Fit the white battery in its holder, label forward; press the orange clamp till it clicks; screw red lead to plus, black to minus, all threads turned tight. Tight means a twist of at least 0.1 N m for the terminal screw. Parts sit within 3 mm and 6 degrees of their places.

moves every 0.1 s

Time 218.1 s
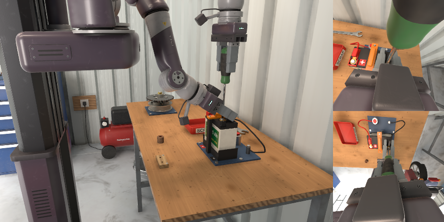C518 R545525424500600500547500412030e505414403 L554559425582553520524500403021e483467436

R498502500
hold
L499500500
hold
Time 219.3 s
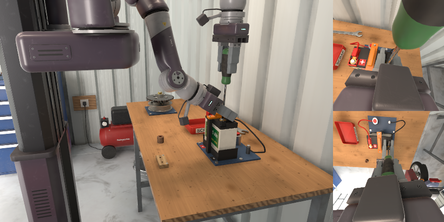C518 R545525423499600503547503412030e506414402 L553559425582553520524500403021e483467436

R498503502
R497503503
hold
hold
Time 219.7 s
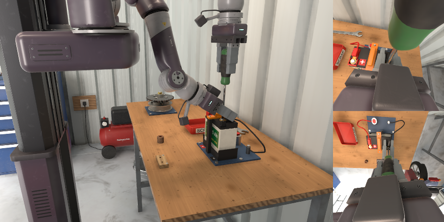C518 R545525424500600500546500411030e506414403 L553559425582553520524500403021e483467436

hold
hold
hold
hold
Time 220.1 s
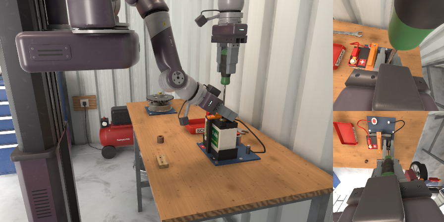C518 R545525424500600500546500411030e506414403 L553559425582553520524500403021e483467436

hold
hold
R499501501500521500500
R499501501500542500500
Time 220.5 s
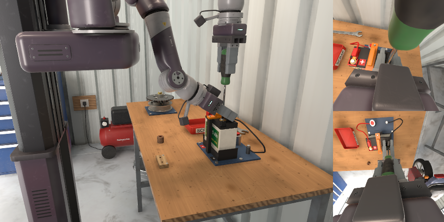C518 R545525424500600500528500404030e506414403 L553559425582553520524500403021e483467436

R499501501500552500500
R499501501500553500500
R499501500500553500500
R498501500500553499500
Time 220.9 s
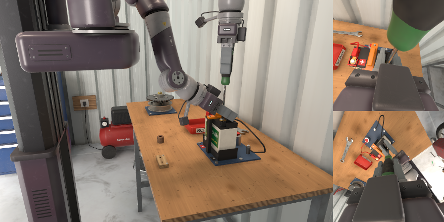C518 R545525424500600500456500410030e506415403 L553559425582553520524500403021e483467436

R498501500500553499500
R499501501500553500500
R499501501500554500500
R499501501500550500500
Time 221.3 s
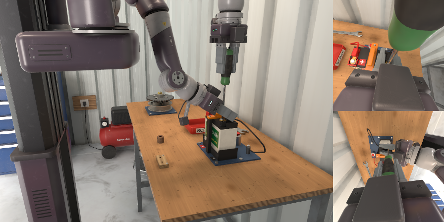C518 R545525424500600500406500465030e506414403 L553559425582553520524500403021e483467436

R499498500
R499495500500502499500
R499495501500472499500
R499497501500450500500
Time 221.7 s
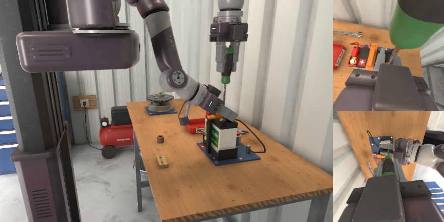C518 R545524424500600500411500455030e505414403 L554559425582553520524500403021e483467436

R499498501500440500500
R500499501500438500500
R499499501500438500500
R499499501500438500500e499502499
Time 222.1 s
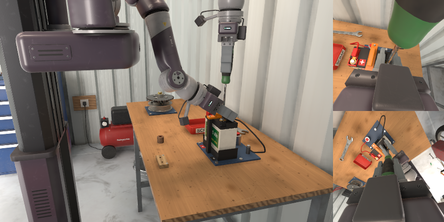C518 R545524424500600500478500402030e505414403 L554559425582553520524500403021e483467436

R499498501500437500500
R499499501500437500500
R498499501500438500500
R498500501500438500500
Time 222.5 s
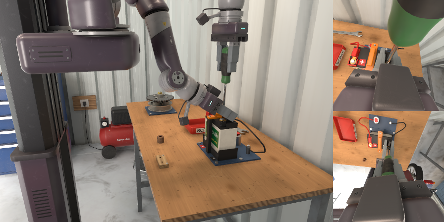C518 R545524424500600500563500422030e505414403 L554559425582553520524500403021e483467436

R499499501500437500500
R499499501500437500500
R499499501500438500500
R498499500500442499500
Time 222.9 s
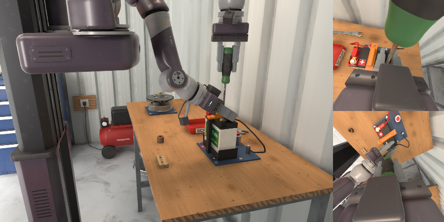C518 R545524424500600501600500500030e505414403 L554559425582553520524500403021e483468436

R498499500500462499500
hold
R499499501500497500500
hold
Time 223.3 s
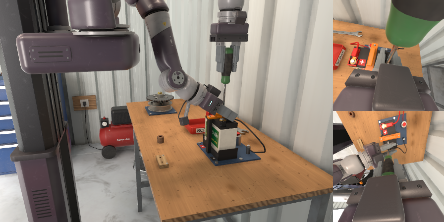C518 R545524424500600501597500523030e505414403 L554559425582553520524500403021e483468436

hold
R498500500
R498501500
R496501500
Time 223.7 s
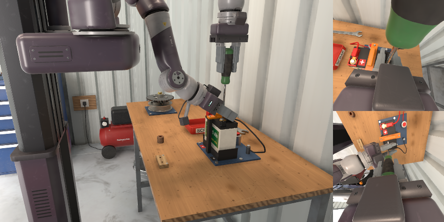C518 R545525424500600501597500523030e505414403 L554559425582553520524500403021e483468436

R495500499
R493500499
R493501499
R497502500
